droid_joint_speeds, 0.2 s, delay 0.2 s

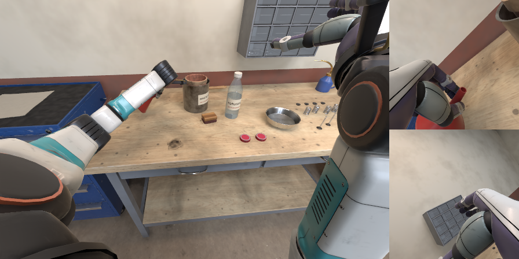R joints 38 -17 -30 132 -11 -71 72, 477 109 426, 53 84 -11, 79 -44 44, 93, tips 15 -10 122, 21 103 119, 4 105 123, -13 105 119, -28 102 98. L joints 34 56 -13 85 4 -86 55, 532 640 111, 1 37 -93, -45 -83 -33, 9, tips 16 -35 122, 25 -58 122, 9 -61 123, -8 -29 64, -17 -31 56. Torso joints 434. Camera 109 55 454, 60 49 -63, 64 -77 0

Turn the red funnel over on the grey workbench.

[0.00, 0.00, 0.00, 0.00, 0.00, 0.00, 0.00, 0.00, 0.000, 0.000, 0.000, 0.000, 0.000, 0.000, 0.000, 0.000, 0.000, 0.000, 0.000, 0.000, 0.000, 0.000, 0.000, 0.05, -0.04, -0.30, 0.07, -0.06, -0.26, -0.41, 1.00, 0.000, 0.000, 0.000, 0.000, 0.000, 0.000, 0.001, -0.005, 0.006, 0.000, 0.000, 0.000, 0.000, 0.000, 0.000, 0.000]
